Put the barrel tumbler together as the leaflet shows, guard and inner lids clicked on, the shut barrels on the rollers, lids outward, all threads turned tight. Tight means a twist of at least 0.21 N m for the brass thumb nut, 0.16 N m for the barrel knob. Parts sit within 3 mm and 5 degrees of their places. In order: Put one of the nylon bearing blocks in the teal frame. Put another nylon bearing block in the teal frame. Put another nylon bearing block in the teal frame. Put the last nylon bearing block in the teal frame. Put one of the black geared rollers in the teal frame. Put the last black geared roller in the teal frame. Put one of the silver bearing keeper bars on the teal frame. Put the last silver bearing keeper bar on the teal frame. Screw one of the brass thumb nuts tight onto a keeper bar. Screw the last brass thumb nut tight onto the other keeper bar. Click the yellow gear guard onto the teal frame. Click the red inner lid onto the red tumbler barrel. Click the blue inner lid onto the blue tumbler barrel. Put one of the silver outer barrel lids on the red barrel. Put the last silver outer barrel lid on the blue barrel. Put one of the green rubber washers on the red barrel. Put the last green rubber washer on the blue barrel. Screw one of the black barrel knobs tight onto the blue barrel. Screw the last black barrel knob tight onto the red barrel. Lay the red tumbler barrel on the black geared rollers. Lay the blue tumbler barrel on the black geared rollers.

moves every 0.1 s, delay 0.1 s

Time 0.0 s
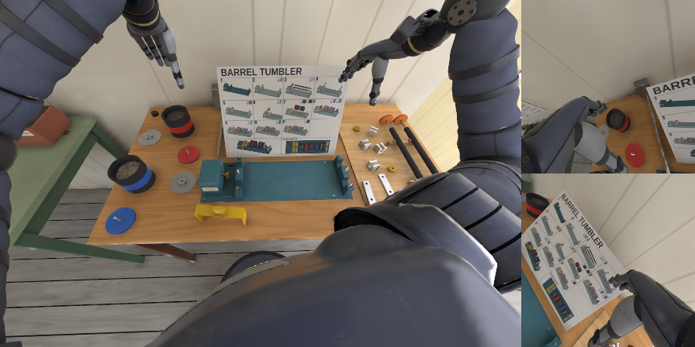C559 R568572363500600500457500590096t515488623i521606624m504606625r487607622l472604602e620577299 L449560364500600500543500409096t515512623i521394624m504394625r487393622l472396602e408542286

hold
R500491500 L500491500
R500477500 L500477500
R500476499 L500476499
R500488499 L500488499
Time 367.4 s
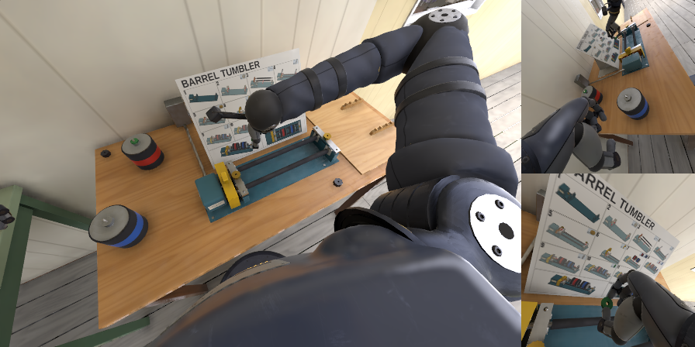C559 R496604345497600499495501600009t518530606i518563608m507545563r490542556l478541551e576537341 L375587269500600500443500418021t517478606i517427607m506457574r490460566l478461559e378542175

R491499497500495501500
hold
R502500500
R498500499500499501500e499497500
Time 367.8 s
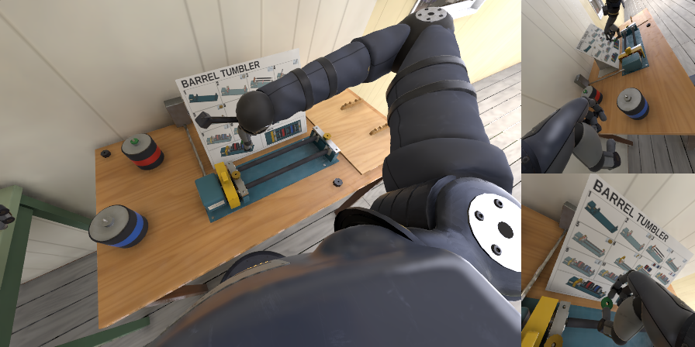C559 R491604343497600499486501599009t518530606i518563608m507545563r490542556l478541551e571537342 L375587269500600500443500418021t517478606i517427607m506457574r490460566l478461559e377542175

R478499493500490500500t498504498i501493496r500501499e483494503
R458498486500480500500e471497506 L499501499
R450498481500476501500e465500505
R449499480500476501500e465499504
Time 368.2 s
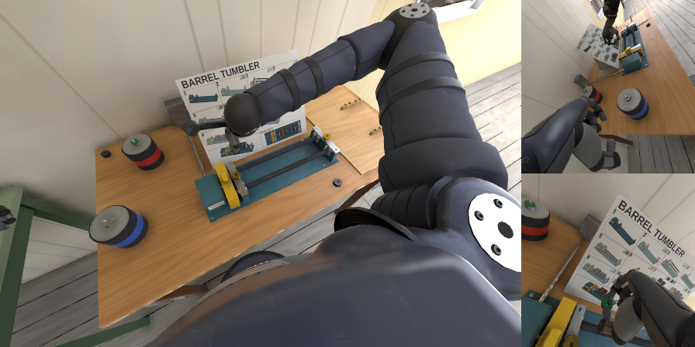C559 R479604339497600498467501594009t517530607i518563608m507545563r490543556l478542551e565536343 L375587269500600500442500418021t517478606i517427607m506457574r490460566l478461559e377542174

R451499479499475501500e466498502 L501499501
R451499479499475501500 L501499501
R451499478500475501500
R451500477500476501500
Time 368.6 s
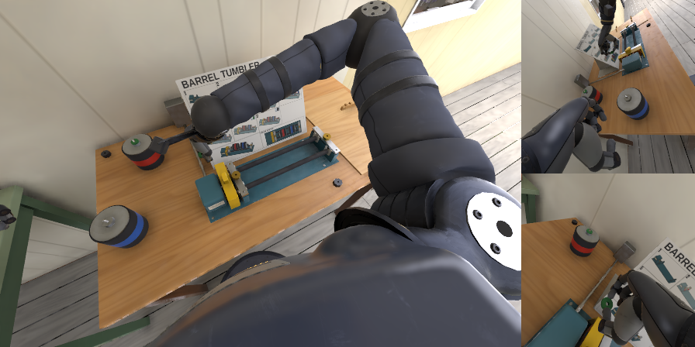C559 R457604330498600496435501576009t517530607i518563608m507545563r490543555l478542551e549535344 L375587269500600500443500418021t517478606i517427607m506457574r490460566l478461559e377542175

R451500477499476501500e465501496
R452501476499475501500
R453500474500475501500
R454501473499476501500
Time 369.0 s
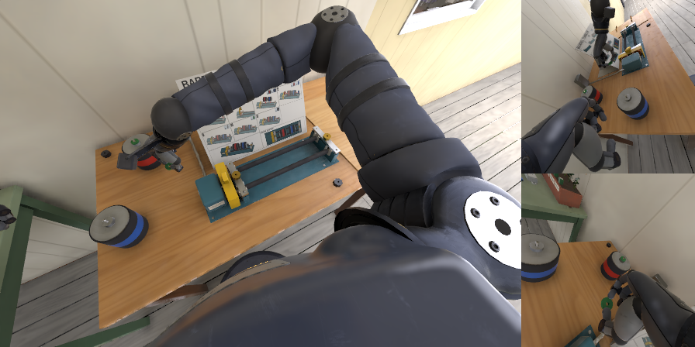C559 R436604320499600495412502547009t517530607i518563608m507545563r490543555l478542551e533537343 L375587269500600500443500418021t517478606i517427607m506457574r490460566l478461559e378542175

R454501472499476501500e460507487
R455503470499477500500e459508484
R458503466500477500500e459514482
R462504463500478501500e465529483
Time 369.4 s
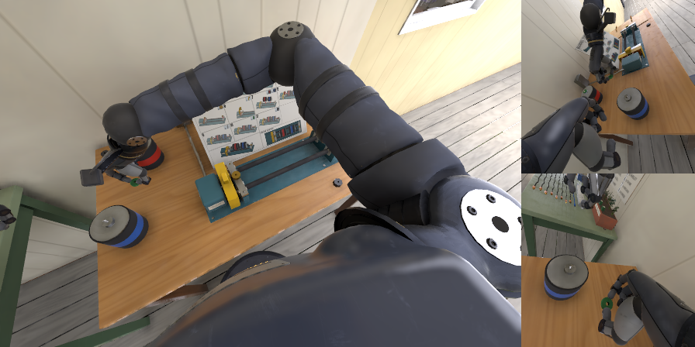C559 R416605307502600494401503513009t517530607i518563608m507545563r490543555l478542551e515540337 L375587269500600500443500418021t517478606i517427607m506457574r490460566l478461559e377542175

R469506459499481501500e468540482 Le500502499
R478507458499484501500e473541481
R488505468500490501500e483525486
R495503482500495500500
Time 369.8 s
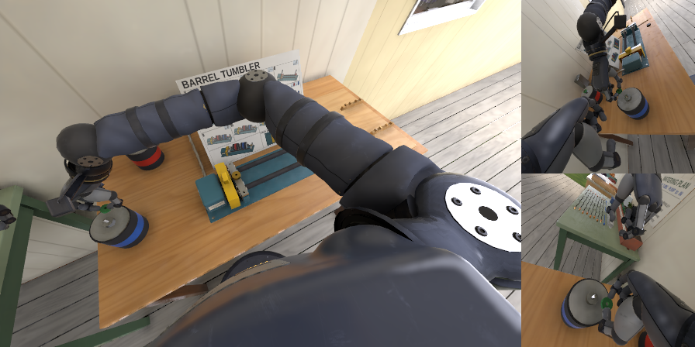C559 R404607289503600493401502485009t517530607i518563608m507545563r490543555l478542551e501555329 L375588269500600500443500418021t517478606i517427607m506457574r490460566l478461559e378542174

R499501493
R500500497
hold
hold
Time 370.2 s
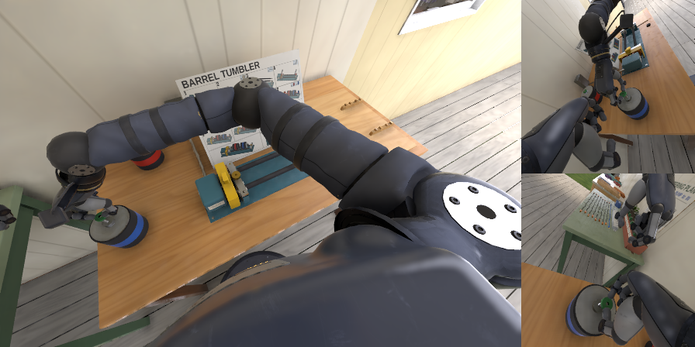C559 R403608286503600494402502483009t517530607i518563608m507545563r490543555l478542551e498557327 L375587269500600500443500418021t517478606i517427607m506457574r490460566l478461559e377542175

hold
L500500499
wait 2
R501502498503500500500
R502504496505499499500
R501504496504499499500
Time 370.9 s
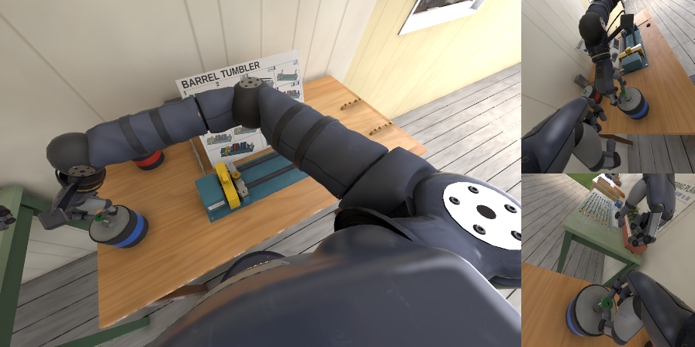C559 R403608286503600495402502483009t517530607i518563608m507545563r490543555l478542551e498556326 L375587269500600500443500418021t517478606i517427607m506457574r490460566l478461559e378542174

R500504498
R500504500 L501499501
R500503501
hold
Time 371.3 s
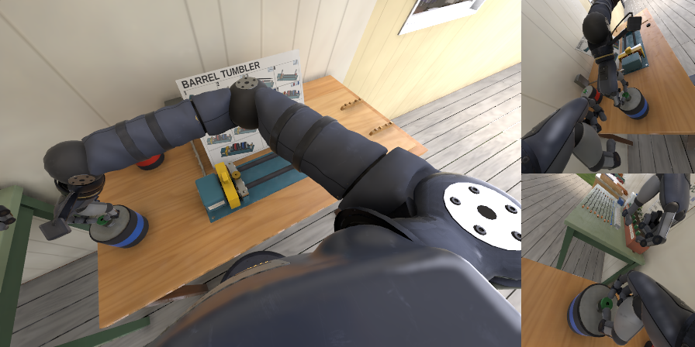C559 R403610285504600499402504482009t517530607i518563608m507545563r490543555l478542551e497556326 L375587269500600500443500418021t517478606i517427607m506457574r490460566l478461559e378542175

L500500500
hold
hold
R501502500
R501505500
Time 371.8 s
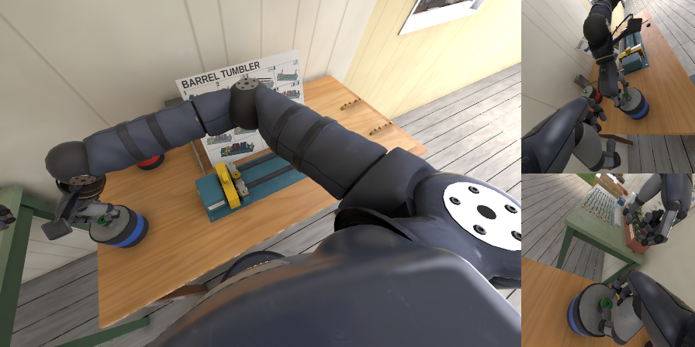C559 R403610285504600499402504482009t517530607i518563608m507545563r490543555l478542551e497556326 L375587269500600500443500418021t517478606i517427607m506457574r490460566l478461559e377542175

R501506500
R501506500e500510499
hold
hold
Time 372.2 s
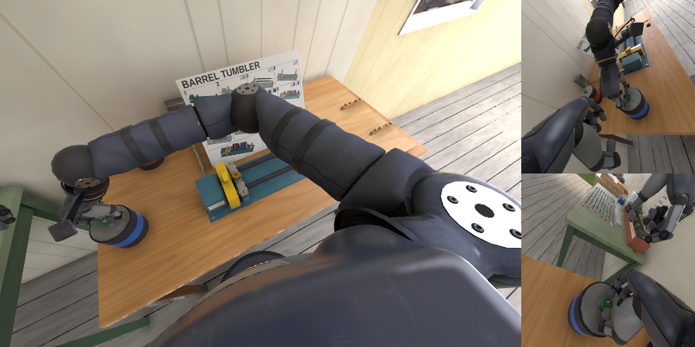C559 R403613285504600499402504482009t516530606i518563608m507545563r490543555l478542551e497559325 L375587269500600500443500418021t517478606i517427607m506457574r490460566l478461559e378542175

hold
Rt500503499i501495498
Rt500501499i500498499
Rt500499500i500501500
R500500500t500497501i500502500
Rt500496501i500504500
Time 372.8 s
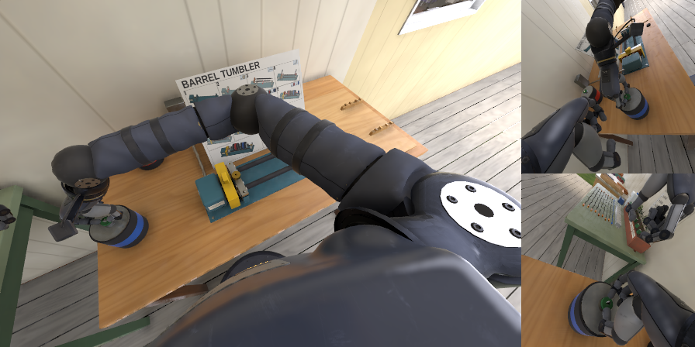C559 R403613285504600499402504482009t516530606i518563608m507545563r490543555l478542551e497559325 L375587269500600500443500418021t517478606i517427607m506457574r490460566l478461559e377542175

Rt499495501i499505500
Rt500495499i499506500m500499505r500498504l500499504
Rm500498507r500499503l500499503
Rm500498508r500498506l501498506 L500500499
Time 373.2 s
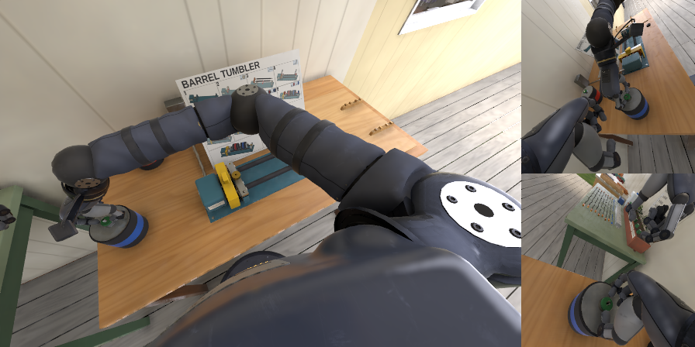C559 R403613285504600499402504482017t516524607i517569608m507544564r490542556l478541552e497559325 L375587269500600500443500418021t517478606i517427607m506457574r490460566l478461559e377542175

Rm500500506l501500503
Rm500501504l500500503
Rr500500502l500500502
R500499500r500500502
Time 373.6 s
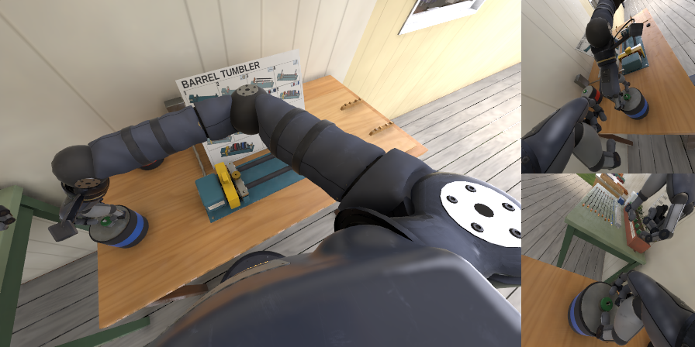C559 R403613285504600499402504482020t516523606i517571608m507543573r490540562l478540557e497559325 L375587269500600500442500418021t517478606i517427607m506457574r490460566l478461559e378542174

Rr500500502
R501497500m500500501r500500502l501500501 L501500501
R501489500r500500502
R500479500
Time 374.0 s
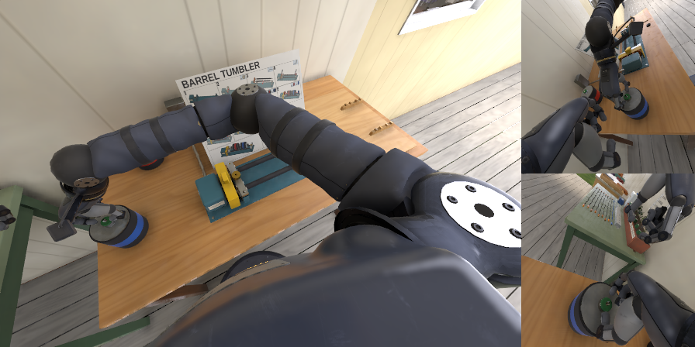C559 R403611285504600499402504482020t516523606i517571608m507544574r490540565l479540559e497559325 L375587269500600500443500418021t517478606i517427607m506457574r490460566l478461559e378542175

R500470500l500499501
R501467500
R501478500
hold
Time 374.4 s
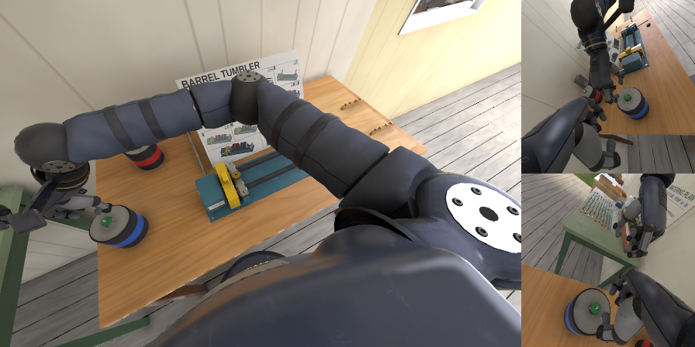C559 R403599285504600499402504482020t516523606i517571608m507544574r490540566l479539560e497554326 L375587269500600500443500418021t517478606i517427607m506457574r490460566l478461559e377542175

R500499500
hold
hold
Rt501498504i500504506m499500504
Rt501489514i501514515m499504522
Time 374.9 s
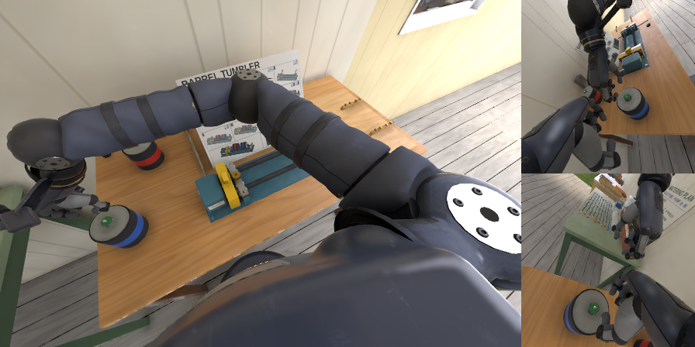C559 R403598285504600499402504482020t516523606i517571608m507544575r490540566l479539560e497553326 L375587269500600500443500418021t517478606i517427607m506457574r490460566l478461559e377542175

R500500500t500477517i504526516m498526543
Rt499471512i506527509m499552544
Rt500478504i505515502m500552526
Rt499489500i504505500m503537507
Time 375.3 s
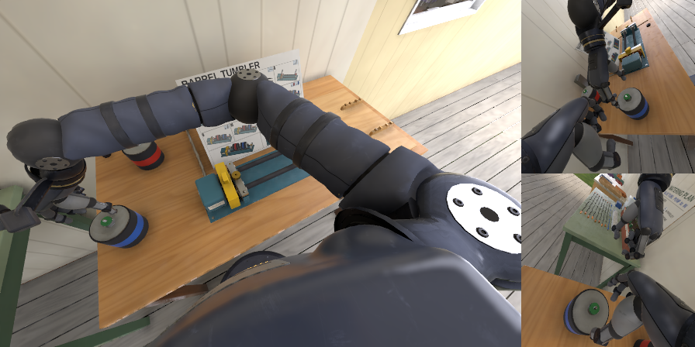C559 R403599285504600499402504482080t517496625i521602625m504580624r490540566l479539560e497553326 L375587269500600500443500418021t517478606i517427607m506457574r490460566l478461559e377542175

Rt499495498i502503499m502517499
Rt498498499m501507499
R504500501500499500500t499504501i500495501m500496500
R521502505500494500500t499513501i500485501m500487500e518501514
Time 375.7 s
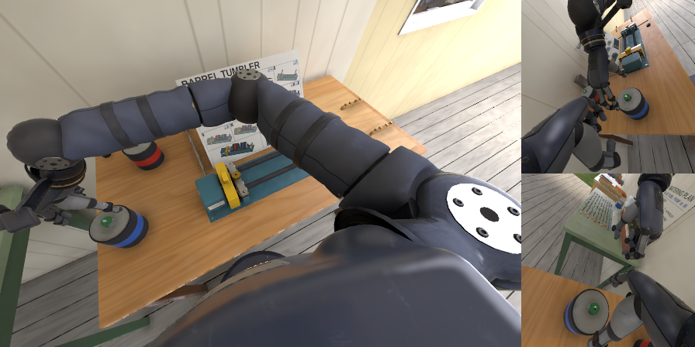C559 R404599285504600499402504482096t515489623i524605624m506605625r490540566l479539560e497553326 L375587269500600500443500418021t517478606i517427607m506457574r490460566l478461559e377542175

R541505510500489500500t500516501i500486501e534504525
R551506513500487501500t500512500i500490500m500488500e543508528
R552506513500487500500t500511500i500490500m500488500e544508525
R551505511500486500500t500514500i500489500m500488500e544507521
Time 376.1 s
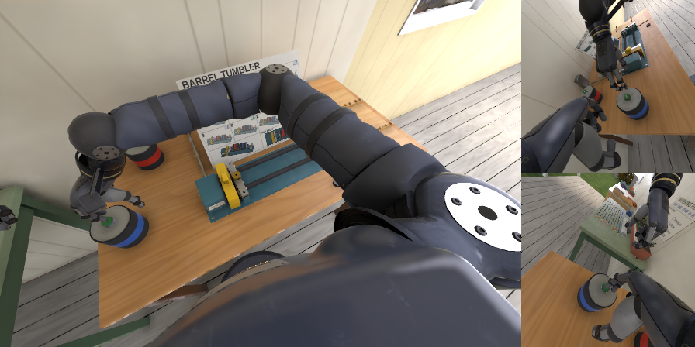C559 R421601289503600500406503467069t515505624i524589626m506590625r490540566l479539560e509555334 L375588269500600500443500418021t517478606i517427607m506457574r490460566l478461559e377542174

R550506511500486500500i500490500m500488500e546509518
R549506511499486500500t500502500i500501500m500499500e545508514 L499500499
R550507512499486499500t500505499i500498499m500497499r500500498l500501498
R551506512500486499500t500498500m500499500r499500500l500501500
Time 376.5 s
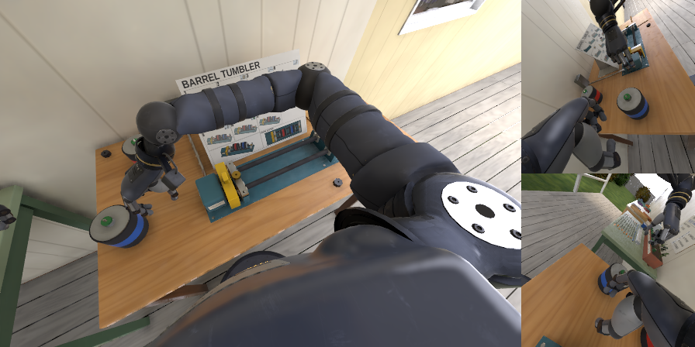C559 R442603294502600500415502448050t515515625i524581626m506579625r490540566l479539560e530558343 L375587269500600500443500418021t517478606i517427607m506457574r490460566l478461559e378542175

R551506512500486500500t500503500i500495500m500496500r500500499l500500499
R551507512500486500500t500501500r500500501l500500501
R551507512500486499500t500503500i500499500m500499500
R551507512500486499500t500508499i500497499m500497499r500500499l501500499 L501499500
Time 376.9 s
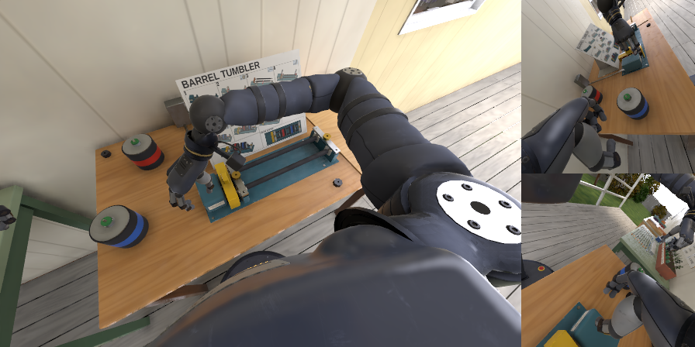C559 R465606299501600501427502432043t515518624i524576625m506576625r490540565l478539559e551562345 L375587269500600500443500418021t517478606i517427607m506457574r490460566l478461559e377542175

R550507512499486499500t499500500i500499500m500499500r500500501l501500500e548501494
R550507512499486499500t500498500
R550506512500486500500m500501501r500500501l500500501
R550507512500486500500
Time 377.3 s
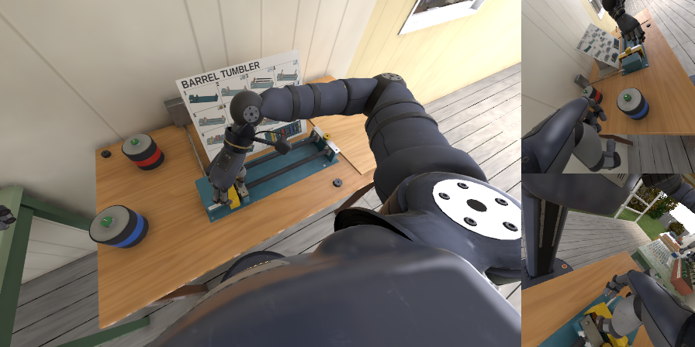C559 R487609304501600501443502418041t515519624i524575625m506575625r490540566l479539559e572563342 L375587269500600500443500418021t517478606i517427607m506457574r490460566l478461559e377542174

R551507512500486499500 L500500500
R551507512499486499500
R550507512499486500500
R550508512500486500500e534491479
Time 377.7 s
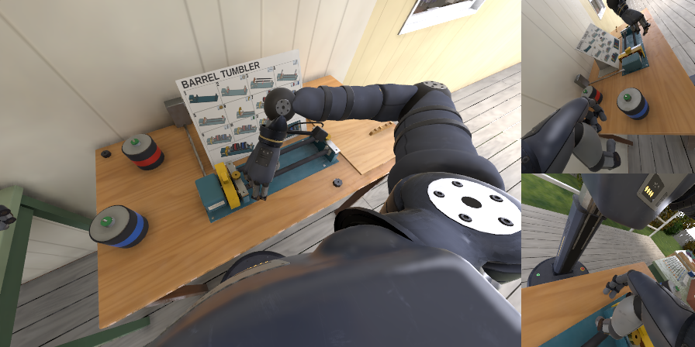C559 R509612309500600501461501408042t515518624i524575625m506575625r490540566l479539560e591563334 L375587269500600500443500418021t517478606i517427607m506457574r490460566l478461559e377542174

R550508513500486499500
R550508513500486499500
R551508512499487499500
R551509512499487499500
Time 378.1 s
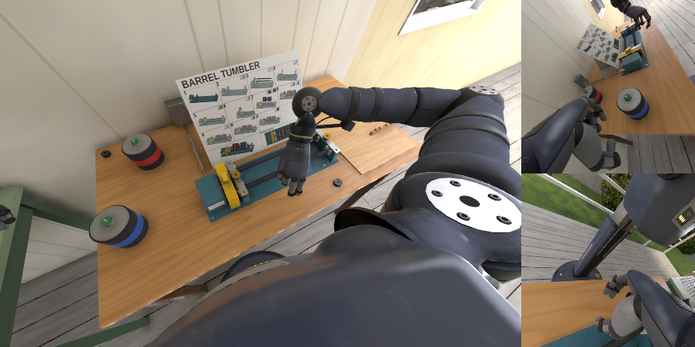C559 R530615314500600501481501402042t515518624i524575625m506575625r490540566l479539560e606560324 L375587269500600500443500418021t517478606i517427607m506457574r490460566l478461559e377542175

R550509513500486500500
R550509513500486500500
R550510512500486499500
R550512512500486499500
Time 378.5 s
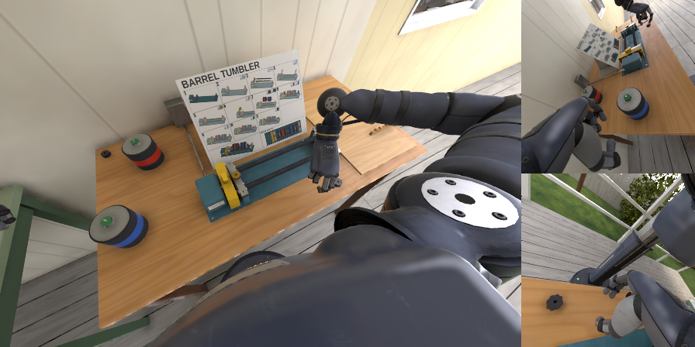C559 R552619320499600500501501400042t515518624i524575625m506575625r490540566l479539560e616556313 L375587269500600500443500418021t517478606i517427607m506457574r490460566l478461559e377542175

R547513512500487499500
R533511508500491499500
R518508505500495499500
R508504503
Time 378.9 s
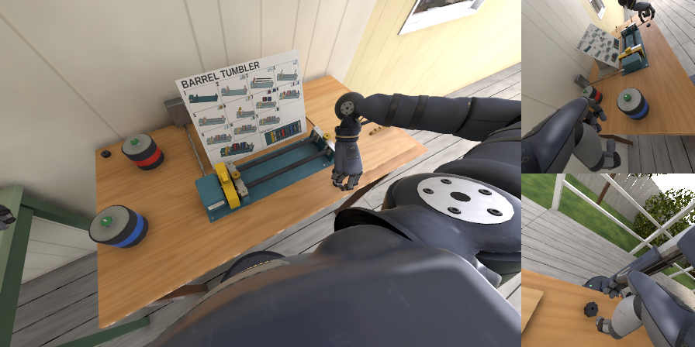C559 R569624323499600500517500401042t515518624i524575625m506575625r490540566l479539560e621553306 L375587269500600500443500418021t517478606i517427607m506457574r490460566l478461559e377542175

R502502501
hold
R500500500
hold
hold
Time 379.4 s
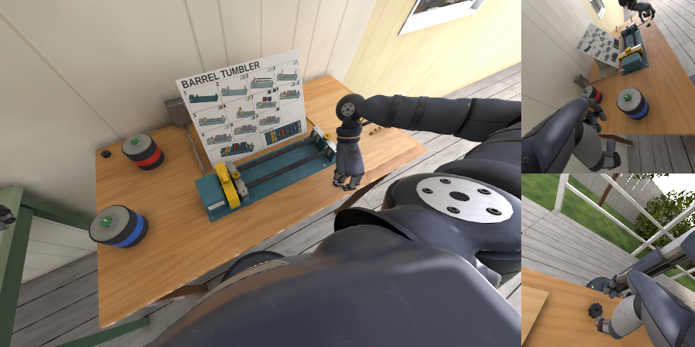C559 R570625324500600500518500402042t515518624i524575625m506575625r490540566l479539560e622553305 L375587269500600500443500418021t517478606i517427607m506457574r490460566l478461559e377542175

R500512503
R501523505
R501521504
R500514501
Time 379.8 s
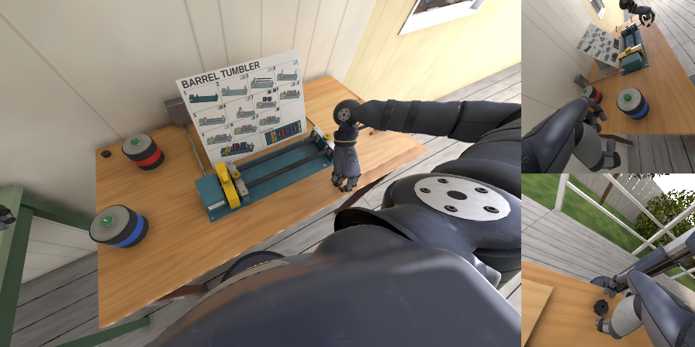C559 R570631325500600500517500402042t515518624i524575625m506575625r490540566l479539560e621555307 L375587269500600500443500418021t517478606i517427607m506457574r490460566l478461559e377542175

R500508500500499500500
hold
hold
Ri500501500
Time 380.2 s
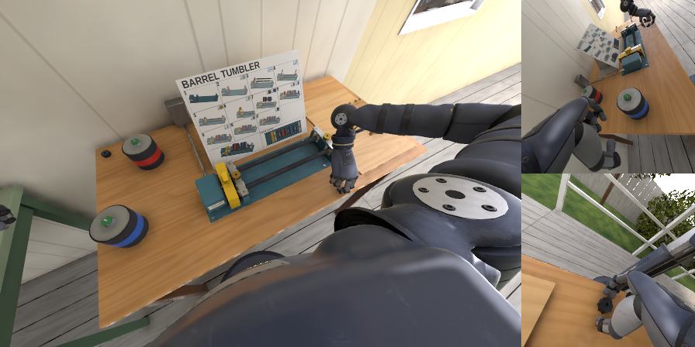C559 R570634325500600500518500402042t515518624i524575625m506575625r490540566l479539560e620556308 L375587269500600500443500418021t517478606i517427607m506457574r490460566l478461559e377542175

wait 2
Rt500505500i500495500m500495500
hold
Rm500495500
Rt500504500i500495500m500495500
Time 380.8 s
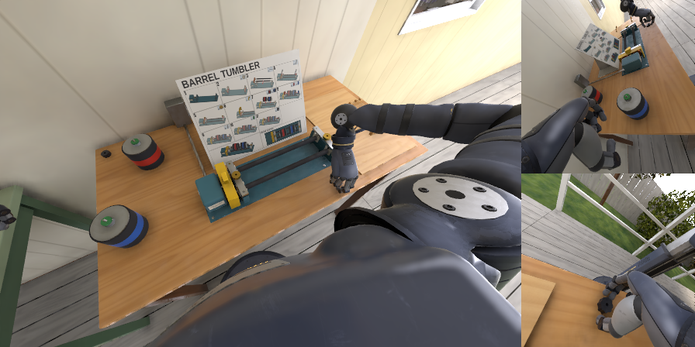C559 R570634325500600500518500402035t515521624i524572625m506571625r490540566l479539560e620556308 L375587269500600500443500418021t517478606i517427607m506457574r490460566l478461559e377542175

Rt500504500i500495500m500495500
Rt500504500i500495500m500495500
Rt500504500i500494500m500495500
Rt500505500i500494500m500495500
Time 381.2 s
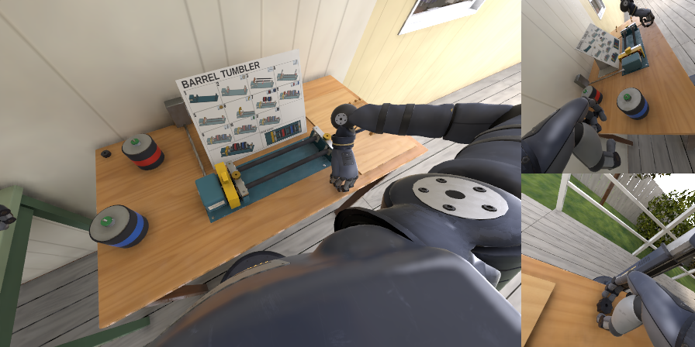C559 R570634325500600500518500402028t515524624i524567626m506565625r490540566l479539560e620556308 L375587269500600500443500418021t517478606i517427607m506457574r490460566l478461559e377542175

Rt500501500i500494500m500500499
Rm500501500
Rt500508498i499496498m500496498r500500499l500500499
Rt501516497i499494498m500492498r500500497l500500497
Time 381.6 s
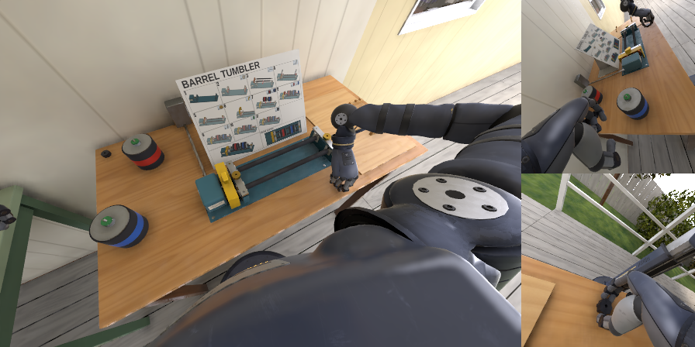C559 R570634325500600500518500402026t515523625i524563626m506565625r490540566l479539560e620556308 L375587269500600500443500418021t517478606i517427607m506457574r490460566l478461559e377542175

R500502501t502520495i498491497m500491497l501500497
Rr500500497
Rm499491497r500500497l501501498
Ri499491497l500500498
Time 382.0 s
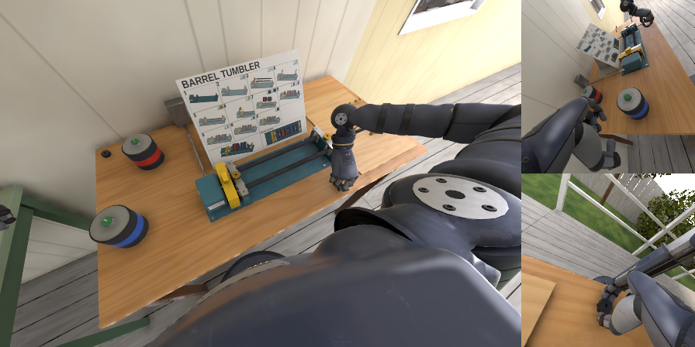C559 R570634326500600500518500402022t515526624i524563625m506563625r490540563l479539557e620556308 L375587269500600500443500418021t517478606i517427607m506457574r490460566l478461559e377542175

Rr500500497l500500498
Rr500500497l500500498
hold
Rr500501497l500501498
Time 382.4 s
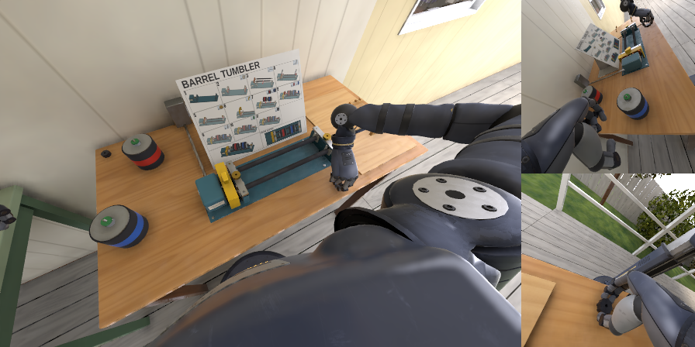C559 R570634326500600500518500402022t515526624i524563625m506563625r490540559l479540554e620556308 L375587269500600500443500418021t517478606i517427607m506457574r490460566l478461559e377542175

hold
hold
Rt501519495r499501499l500501499e500504498
hold
Re500506497
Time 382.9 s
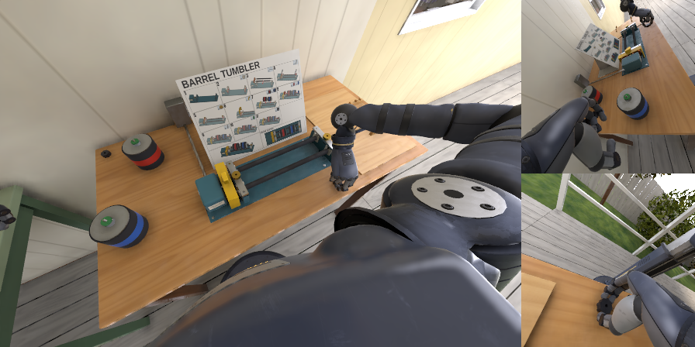C559 R570634326500600500518500402022t515526624i524563625m506563625r490541557l478541552e620556308 L375587269500600500443500418021t517478606i517427607m506457574r490460566l478461559e377542175

Rr500502499
Re500506498
hold
Re501507497
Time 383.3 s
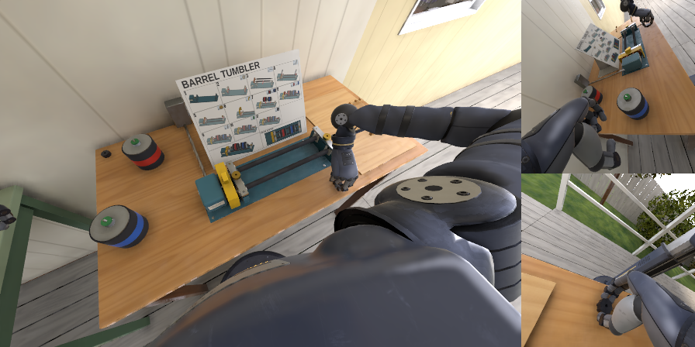C559 R570634326500600500518500402022t515526624i524563625m506563625r490543556l478542551e620558307 L375587269500600500443500418021t517478606i517427607m506457574r490460566l478461559e377542175

Re500511497
hold
Re500510497
Re501512495
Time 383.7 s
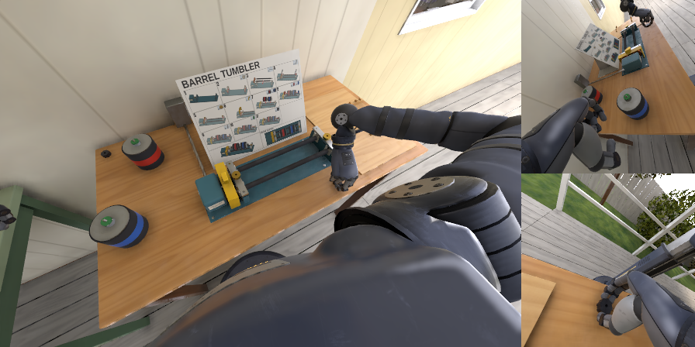C559 R570634325500600500518500402022t515526625i524562625m506563625r490543556l478542551e621561306 L375587269500600500443500418021t517478606i517427607m506457574r490460566l478461559e377542175

Re501511495
Re500514495
R500500500e500516494
R501490500e501500498
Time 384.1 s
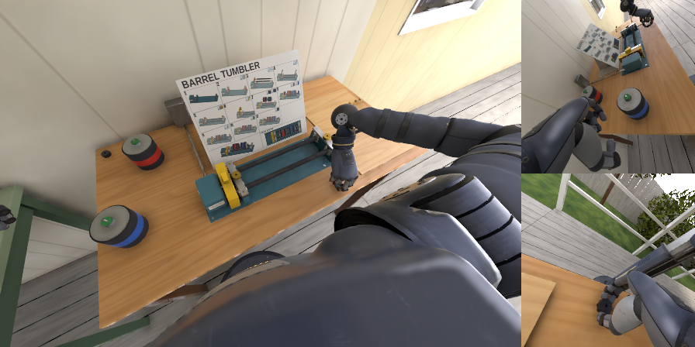C559 R570634325500600500518500402022t515526624i524563625m506563625r490543556l478542551e621566304 L375587269500600500443500418021t517478606i517427607m506457574r490460566l478461559e377542175

R501476500
R500462500
R499453499
R500448499
